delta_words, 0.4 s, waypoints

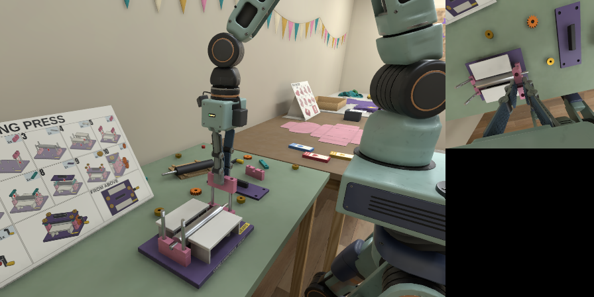R 6 263 570, -1 100 0, 56 1 83, 15. Base. Camera 1203, 1 33 95, 100 -3 0

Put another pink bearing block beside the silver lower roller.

R down 40 tipaway 0 close 15 B500500500
